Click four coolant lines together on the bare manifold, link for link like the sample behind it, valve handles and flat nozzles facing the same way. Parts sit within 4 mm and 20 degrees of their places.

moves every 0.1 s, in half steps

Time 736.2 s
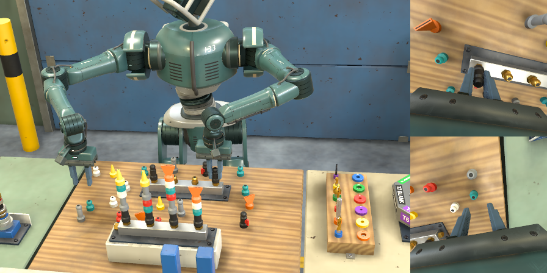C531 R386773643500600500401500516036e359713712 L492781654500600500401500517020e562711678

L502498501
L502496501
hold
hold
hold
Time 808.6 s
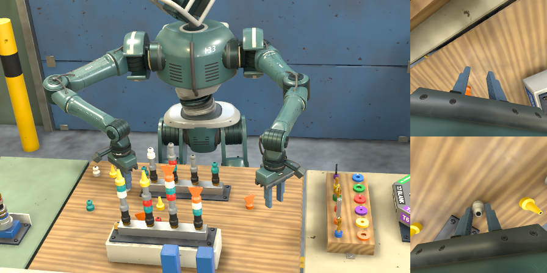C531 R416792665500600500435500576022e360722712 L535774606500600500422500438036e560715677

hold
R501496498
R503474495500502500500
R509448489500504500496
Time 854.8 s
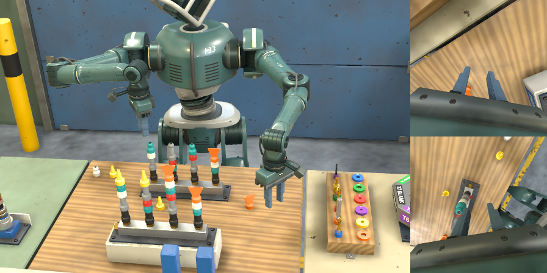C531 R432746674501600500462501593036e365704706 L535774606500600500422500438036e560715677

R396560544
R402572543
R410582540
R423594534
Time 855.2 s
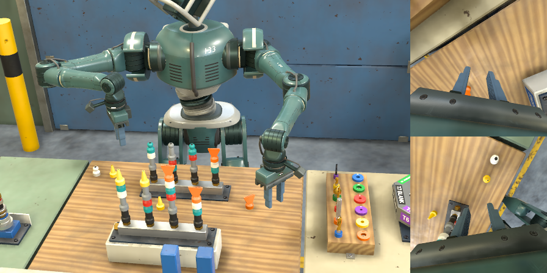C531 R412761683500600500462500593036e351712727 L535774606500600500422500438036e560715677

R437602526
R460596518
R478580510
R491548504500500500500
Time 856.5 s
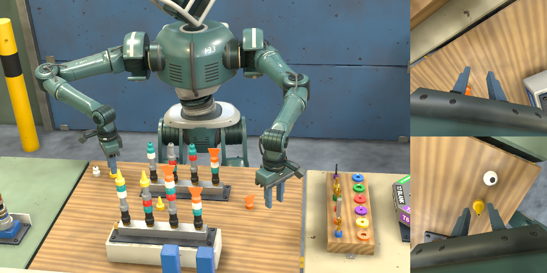C531 R402791687500600500462500593036e347721737 L535774606500600500422500438036e560715677

R500514500
R500504500
hold
R500500500500500500476
hold
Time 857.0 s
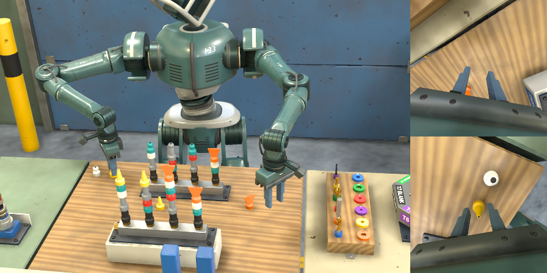C531 R402792687500600500462500593034e348721736 L535774606500600500422500438036e560715677

R500500500
hold
hold
hold
R500496500
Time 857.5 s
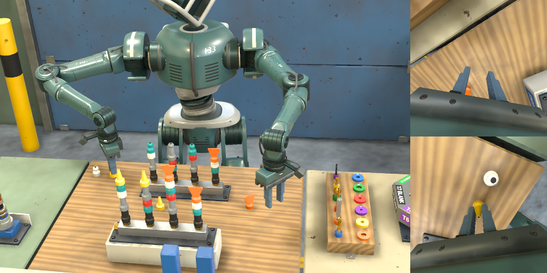C531 R402792687500600500462500593015e348721736 L535774606500600500422500438036e560715677

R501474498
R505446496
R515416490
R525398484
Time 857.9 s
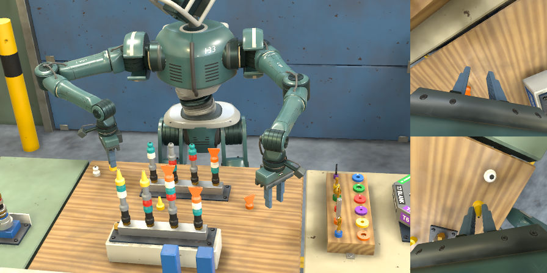C531 R403782686500600500462500593015e347719736 L535774606500600500422500438036e560715677

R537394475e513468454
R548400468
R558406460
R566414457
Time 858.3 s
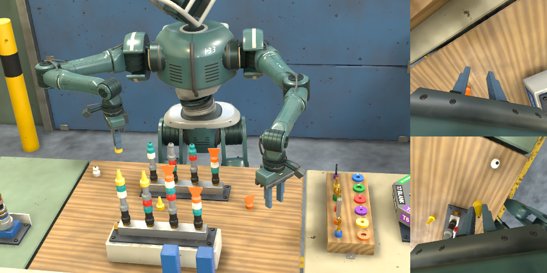C531 R413760680500600500462500593012e352713724 L535774606500600500422500438036e560715677

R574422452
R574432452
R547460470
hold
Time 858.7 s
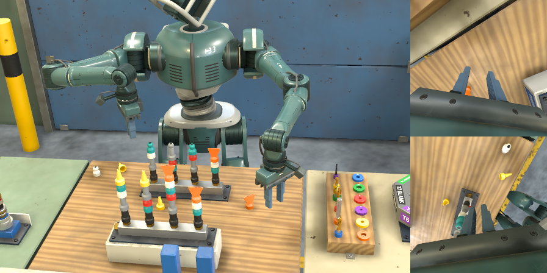C531 R426747672500600500462500593012e363707709 L535775606500600500422500438036e560715677

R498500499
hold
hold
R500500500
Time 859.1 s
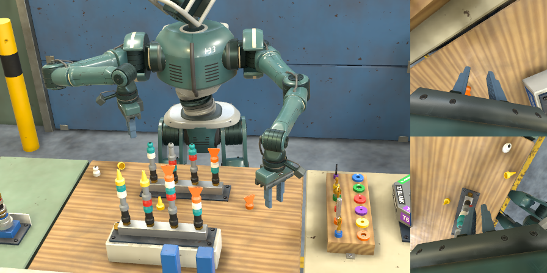C531 R426747671500600500462500593012e363707709 L535774606500600500422500438036e560715677

B493498500
B479494500
B463490500
B456488500
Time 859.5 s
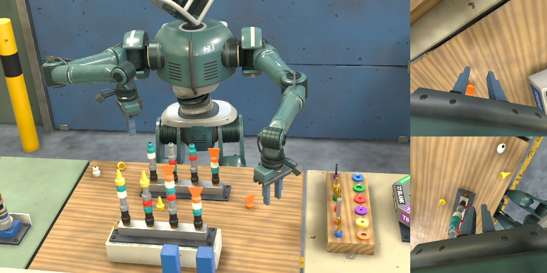C531 R424747679500600501462500593012e361707716 L533775614500600500422500438036e559715685

R500498504 B458489500
B469492500
B485497500
hold
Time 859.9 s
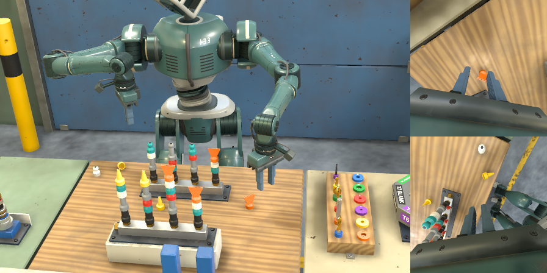C531 R422746694500600500462500593012e358707730 L530774629500600500422500438036e556715699

hold
hold
hold
hold
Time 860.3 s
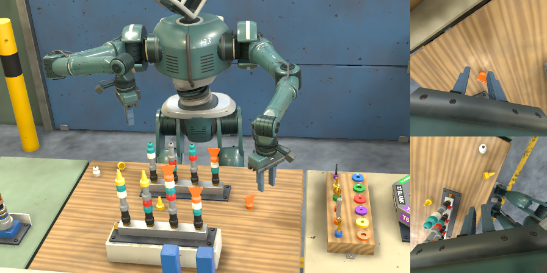C531 R422747692500600500462500593012e359707730 L531774627500600500422500438036e556715698

hold
hold
hold
R497498498498490503530
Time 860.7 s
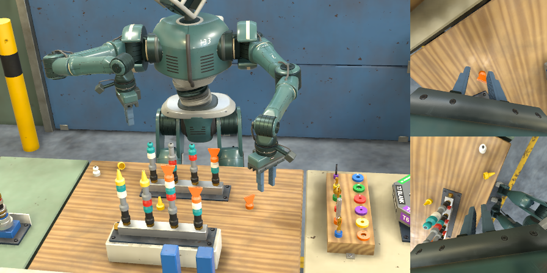C531 R422747692500600500462500593012e359707730 L531774627500600500422500438036e556715698

R494498494496478507500
R487498490494470510500
R482500487493466512500
R475504483493466512500
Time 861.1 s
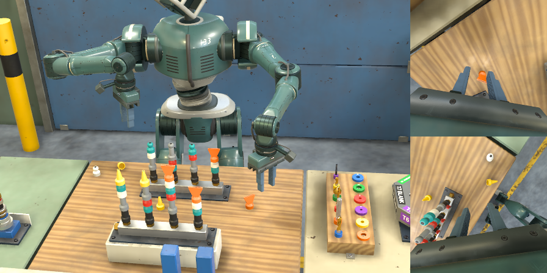C531 R420746691494600496445500583042e359706729 L531774627500600500422500438036e556715698

R473506480492466509500
R470508480492466509500
R471510483490466510500
R471514486490466510500
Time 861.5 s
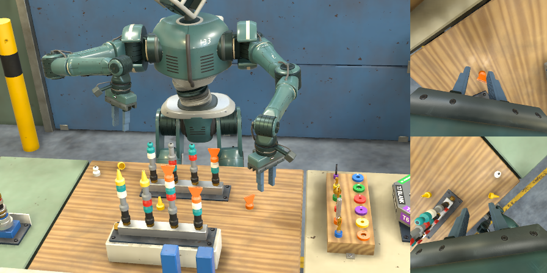C531 R414748687489599487426500567042e357708732 L531774627500600500422500438036e556715698

R472516488489464507500
R474520492489464507500
R474522497489466507500
R478524501488466505500
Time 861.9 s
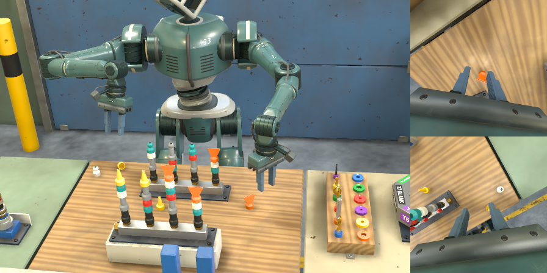C531 R408752685487596476411500546042e352710738 L531774627500600500422500438036e556715698

R483526506486466504500
R487530511486466504500
R491534516486466504500
R495536520487466502500
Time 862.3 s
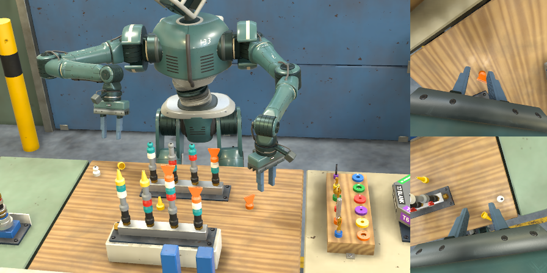C531 R405758687492593464403500523042e347714748 L531774627500600500422500438036e556715698

R498540524487466502500
R500542528487466502500
R505546531487466499500
R508548530488466497500
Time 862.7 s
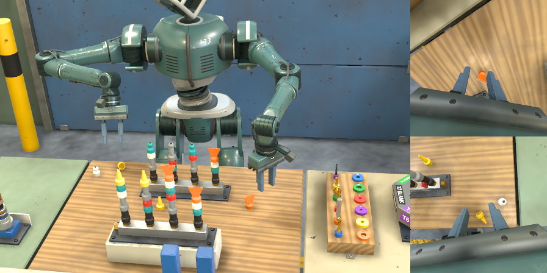C531 R405767692501589454400500498042e343717760 L531774627500600500422500438036e556715698

R509550528486464496500
R510554527486464496500
R512556523488466497500
R510554515489470496500
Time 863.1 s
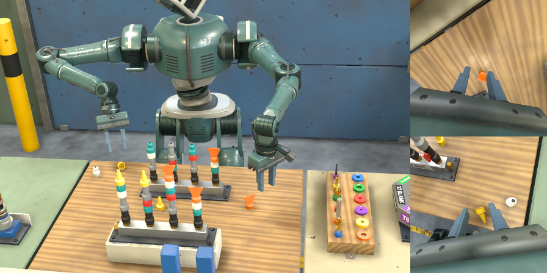C531 R407778698515584448404500473042e340718771 L531774627500600500422500438036e556715698

R507548508490474497500
R502528504495484497500
R502510501
hold
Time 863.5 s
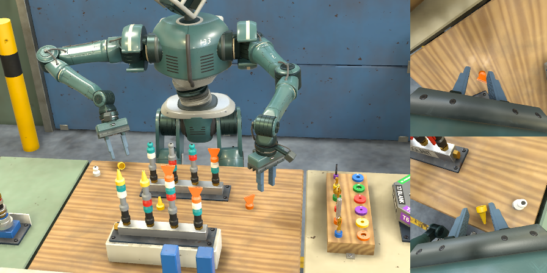C531 R408785699523581446408500461042e340719775 L531774627500600500422500438036e556715698

hold
R497510498
R493522496
R495534497
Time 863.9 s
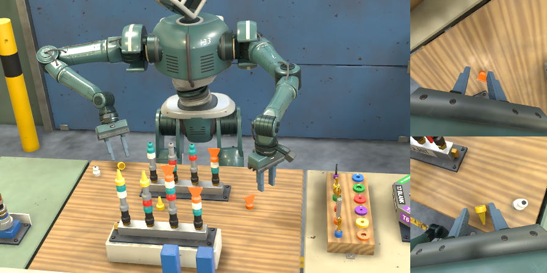C531 R407787698523581446408500461042e340719774 L531774627500600500422500438036e556715698

R498538499
R500534500
R500524500500498500460
R500512500500500500460
